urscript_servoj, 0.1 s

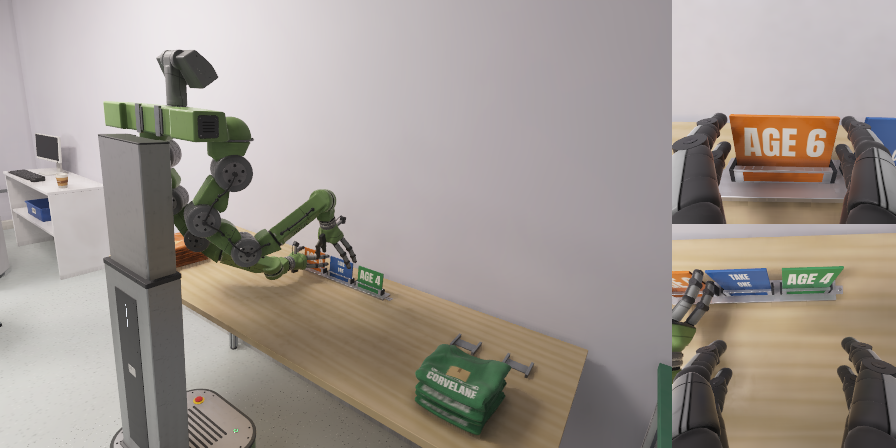R joints 27 -32 68 90 140 134 -163, 449 -341 179, 38 0 -93, 0 -100 0, 126, tips 19 -72 147, 18 72 146, -18 72 147, -18 -72 147. L joints -47 10 11 53 65 57 4, 606 -99 73, 100 0 -6, 0 -100 0, 126, tips 18 73 147, 18 -72 147, -18 -72 147, -18 72 147. Torso joints 733. Base. Camera -679 -1189 733, 76 58 -29, 62 -78 6
servoj([0.4787, -0.5538, 1.1846, 1.5716, 2.4492, 2.3459, -2.8443]) # right
rq_move(0) # right
set_thumb([0.019, -0.072, 0.147]) # right
set_index([0.018, 0.072, 0.146]) # right
set_middle([-0.018, 0.072, 0.147]) # right
set_ring([-0.018, -0.072, 0.147]) # right
servoj([-0.8264, 0.1663, 0.1971, 0.9220, 1.1258, 0.9897, 0.0691]) # left
rq_move(0) # left
set_thumb([0.018, 0.073, 0.147]) # left
set_index([0.018, -0.072, 0.147]) # left
set_middle([-0.018, -0.072, 0.147]) # left
set_ring([-0.018, 0.072, 0.147]) # left
set_torso([0.733])
set_base([0.000, 0.000, 0.0000])

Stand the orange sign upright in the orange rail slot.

set_index([0.018, 0.072, 0.147]) # right
servoj([-0.8333, 0.1555, 0.2020, 0.9314, 1.1297, 0.9968, 0.0608]) # left
set_thumb([0.018, 0.072, 0.147]) # left
set_middle([-0.018, -0.072, 0.146]) # left
set_base([0.000, 0.000, 0.0001])
